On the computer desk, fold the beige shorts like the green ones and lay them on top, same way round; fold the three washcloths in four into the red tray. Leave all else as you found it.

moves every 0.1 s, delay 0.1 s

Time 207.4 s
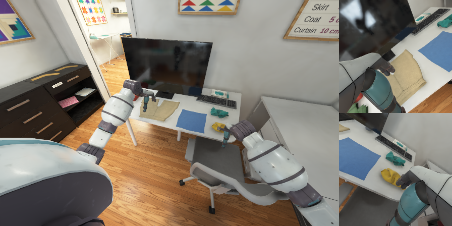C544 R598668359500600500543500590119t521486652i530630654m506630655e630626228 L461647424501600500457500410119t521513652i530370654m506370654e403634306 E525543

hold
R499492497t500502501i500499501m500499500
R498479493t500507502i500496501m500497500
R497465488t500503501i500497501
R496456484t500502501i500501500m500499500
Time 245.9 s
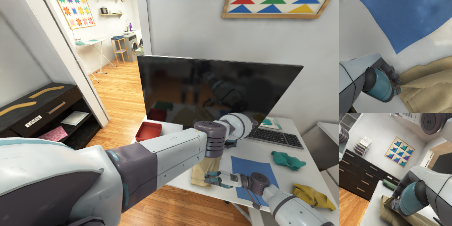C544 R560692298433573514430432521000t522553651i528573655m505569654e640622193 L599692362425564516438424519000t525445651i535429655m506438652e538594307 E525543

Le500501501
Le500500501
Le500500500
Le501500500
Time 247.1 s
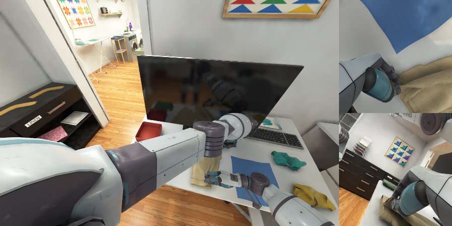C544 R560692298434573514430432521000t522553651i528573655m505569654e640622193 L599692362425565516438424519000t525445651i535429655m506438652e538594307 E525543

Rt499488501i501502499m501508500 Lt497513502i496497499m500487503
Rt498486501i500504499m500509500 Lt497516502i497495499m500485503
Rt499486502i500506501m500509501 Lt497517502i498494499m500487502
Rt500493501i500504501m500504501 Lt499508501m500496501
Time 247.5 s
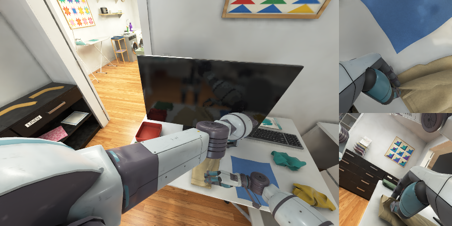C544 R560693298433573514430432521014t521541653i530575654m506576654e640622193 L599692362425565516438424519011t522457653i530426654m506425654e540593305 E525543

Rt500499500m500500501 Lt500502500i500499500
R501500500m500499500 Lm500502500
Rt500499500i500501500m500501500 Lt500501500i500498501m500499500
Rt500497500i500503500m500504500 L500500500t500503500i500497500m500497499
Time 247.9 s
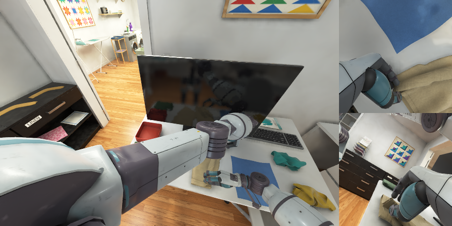C544 R560693298433573514430432521019t521538653i530578655m506578655e640622193 L599692362425565516438424519018t521461653i530423654m506423655e540593305 E525543

Li500497500
Rm500502500 Lm500498500
Rt500499500i500501500 Li500499500m500499500
Rt500497500i500503500m500502500 Lt500502500i500497500m500497500
Lm500498500
Rt500498500i500502500 Li500498500
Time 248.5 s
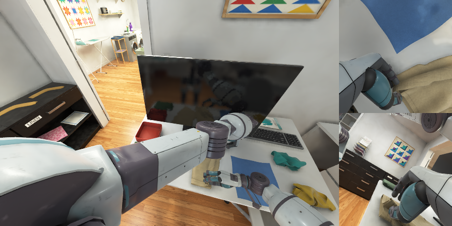C544 R560693298433573514430432521030t521533653i530583655m506583655e640622193 L599692362425565516438424519027t521465653i530418654m506418654e540593305 E525543

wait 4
R499501500 L500501499
hold
R500501499
hold
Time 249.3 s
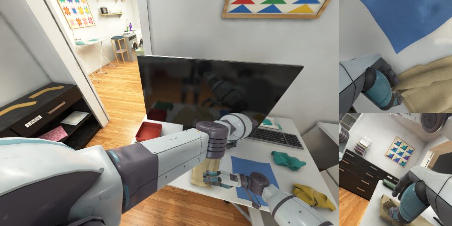C544 R560693298433573514430432521030t521533653i530583655m506583655e640622193 L599692362425564516438424519028t521466653i530418654m506418654e539593305 E525543

L500500500
hold
R501500500 L501501500t501501500m500499500
R507500498 L505499498500500498500e488506512
R514499496500500499500t500499500i500501500m500501500 L508497496499500495500t500502500i500499500
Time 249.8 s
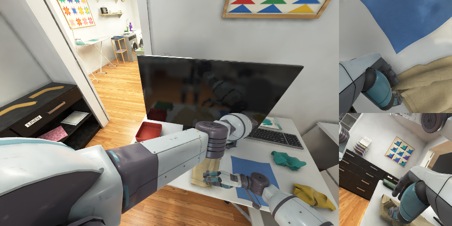C544 R560693298433573514430432521030t521533653i530583655m506583655e640622192 L600693362426565517438424519028t521466653i530418654m506418654e538594306 E525543

R519499494500500498500 L506494495498500492500m500499500
R521496494499501496500 L503490495498499489500t500502500i500498500m500498500e451512543
R521491494498501494500t500498500i500502500m500502499 L498483494499498488500e443505547
R520486495497502491500i500501500 L492477493499496488500t500502500i500498500e441499547
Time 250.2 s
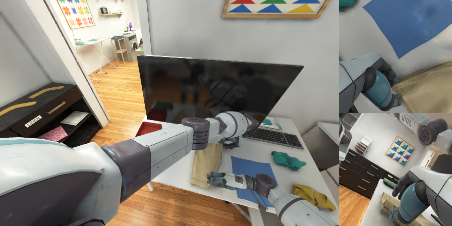C544 R568692295437576514427435522032t521532653i530584655m506584655e644617189 L603690359434573516429432520032t521468653i530416654m506416654e519598323 E525543

R517482496496502490500t500497500i500503500m500503500 L489472493499496487500m500499500e440499542
R515480497496502490500i500501500m500501500 L486470494499496487500t500502500i500498500m500499500e443500534
R513480500496502491500t501497500i500503500m500503500 L486471494499495487500m500498500e447502526
R512483500496503491500i500501500m500501500 L485474495499493488500t500502500e451503521
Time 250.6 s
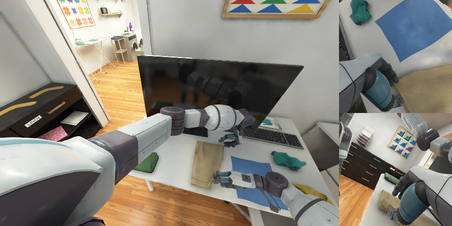C544 R576685294448585512420447527037t521529653i530587655m506587654e650606186 L599678357447584513418446516035t521470653i530414654m506415654e496598338 E525543

R510485500497503492500i500502500m500502500 L483478496499492490500i500499500
R511485501497503493500t500499500 L480479498499491490500i500499500m500499500
R510486501497504493500m500501500 L477479499499491490500t500501500i500499500m500499500
R510487501497504493500t500499500i500501500m500501500 L474480500500490491500t500502500i500499500m500498500
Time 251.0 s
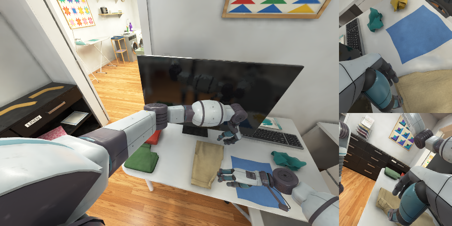C544 R581679294458590510416458533040t522528653i530588655m506589654e654598185 L593669355460591508409459507038t521471653i530413654m506413654e477600344 E525543

R509487502498504492500 L471481501500490491500i500499500m500499500
R509486503498503492500t500499500i500501500m500501500 L468482501500491491500i500498500m500499500
R508487503497503493500 L465483503500491491500i500499500
R508488503497503493500t500499500i500501500m500501500e507484503 L463484503499491491500t500501500i500499500m500499500
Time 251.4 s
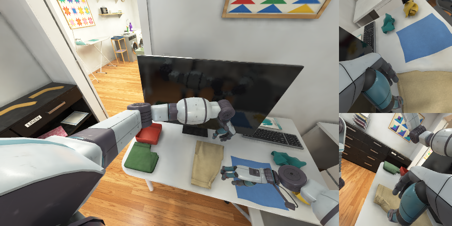C544 R585673295469595509414468539042t521527653i530589655m506590654e657592184 L581662355472596504404472494041t521473653i530411654m506412654e456602346 E525543

R507489504497504493500e506484503 L460485505500491491500i500499500m500499500e442500499
R507489504497504493500t500499500i500501500m500501500 L457485506500491491500t500502500m500498500e440498496
R506490505497503493500t500499500 L455486507500491491500i500499500e438497492
R505491504497503492500 L453488507499491491500i500499500e438498489
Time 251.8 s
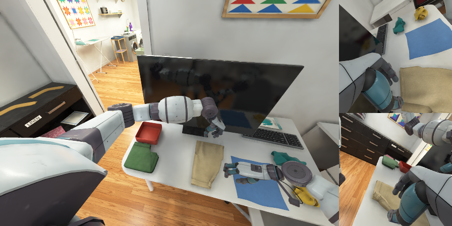C544 R588669297479598506413479545044t521526653i530590655m506591654e659586185 L565655357484599502403485482043t521474653i530410655m506410655e431601344 E525543

R504492506497503493500t500499500 L453491507500491491500e439497486
R504492506498503493500 L455492507500492492500t501501500i500499500m500499500
R502494505498503495500 L462494506500494493500
R502496504499502496500 L471495505500495495500
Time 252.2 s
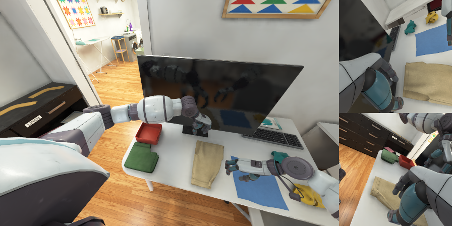C544 R590666299489599503414489549045t521525653i530591655m506591654e661584188 L547651360497600501405497470045t521475653i530409655m506409655e408600338 E525543

R501498502499501498500 L484498503
hold
R501500501 L501501500
hold
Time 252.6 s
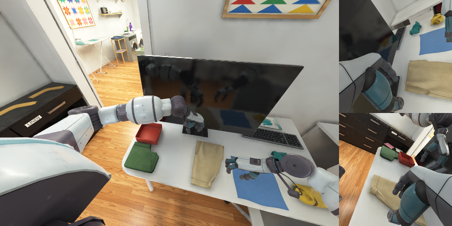C544 R591665300491600502414492551045t521525653i530591655m506591654e661583189 L542650361500600501406500467046t522475653i530409655m506409655e403599336 E525543

hold
hold
R503500497500499499500 L501504490500496499500t500501500i500499500
R506500494500498499500 L503508480500493499500m500499500
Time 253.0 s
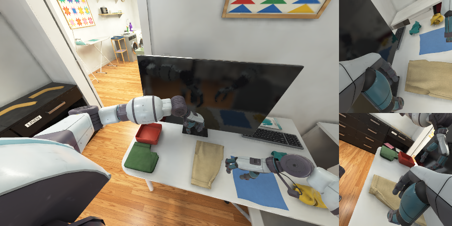C544 R591665300491600502414492551045t521525653i530591655m506591654e661583189 L542650361500600501406500467046t522475653i530409655m506409655e403599336 E525543

R510500491500497498500 L506513468500489500500i500499500
R512500490500496498500 L508514462501487500500t500502500i500498500m500498500
R514500490500496497500 L508517457501484499500
R514500489499496497500 L508519456501483499500
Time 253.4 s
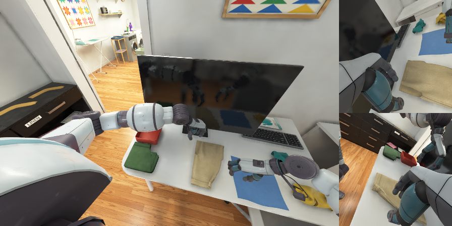C544 R595665296494600502412494547045t521525653i530591655m506591654e661581186 L544656348501600501412501452049t521476653i530407655m505407655e406609331 E525543

R513500489499496497500 L508520457501483499500t500502500i500499500m500499500e516535482
R512500489499495497500i500499500 L509521458501483499500i500499500m500499500e519535481
R512500489499495497500m500499500 L509522460501483499500t500502500i500498500m500498500
R512500490500495498500 L508522462501483499500
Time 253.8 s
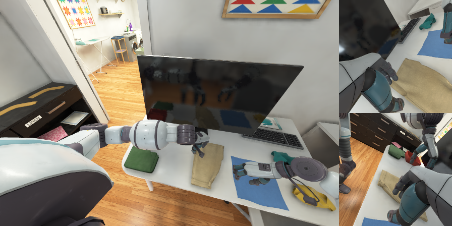C544 R601665291498600501409498541045t521525653i530590655m506591654e662579183 L547664330503600502427503432052t521478653i530406655m505406655e412624323 E525543

R511501490500496499500 L508522461502483500500i500499500
R510502490500496499500t500501500 L509522462502483500500t500501500
R509502490500495499500 L510522462502483500500e530535469
R509504489499495500500 L509524464502483500500e529533468
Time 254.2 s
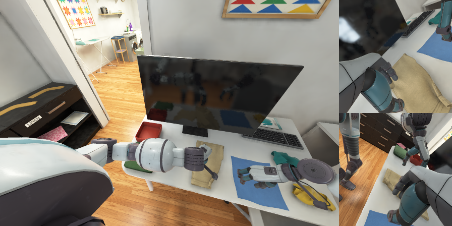C544 R605665288500600501406500535044t521526653i530590655m506590654e662577180 L551672315503600504446505416054t521479653i530405655m505404655e423639311 E525543

R509504490499495500500 L508525467503483500500e528530467
R509505492500496500500 L507527470503483500500t500501500i500499500m500499500e525528466
R508503495500496500500 L505528477502485500500e519522469
R507504495500496500500 L503530482501489500500e512516474
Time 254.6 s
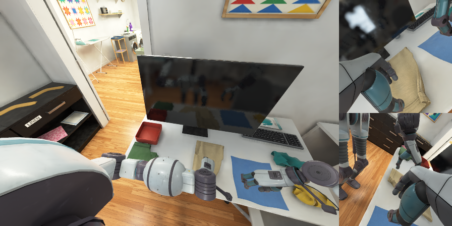C544 R609667284500600501404500529043t521526653i530590655m506590654e662576178 L554682303503600508468508406055t521480653i530404655m505404655e432650297 E525543

R505503498500497500500 L500530489501494500500e504510483
R504502499 L500526494e499505490
R502501500499499500500 L499517498
hold
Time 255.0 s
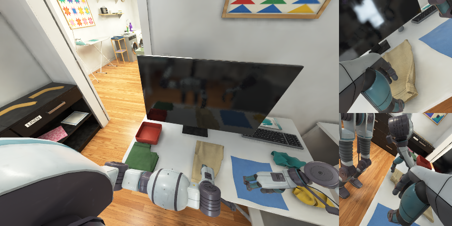C544 R611668283500600501403500526043t521526653i530590655m506590654e662576178 L554694298502600509475509404056t521480653i530404655m505404655e433653292 E525543

hold
hold
hold
R500500500
hold
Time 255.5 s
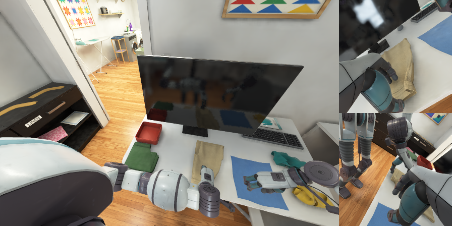C544 R611668283500600500403500525043t521526653i530590655m506590654e662576179 L554694298503600509475509404056t521480653i530404655m505404655e433653292 E525543

L500499500
hold
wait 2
L500503500
L500507500
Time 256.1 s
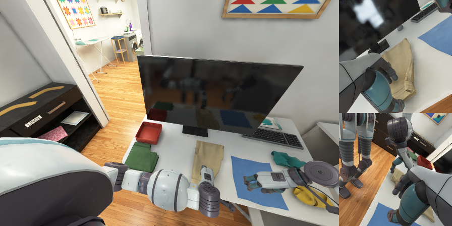C544 R611668283500600500403500525043t521526653i530590655m506590654e662576179 L554694298503600509475509404056t521480653i530404655m505404655e433653292 E525543

L500509500
L500508500
L500507500
L500507500
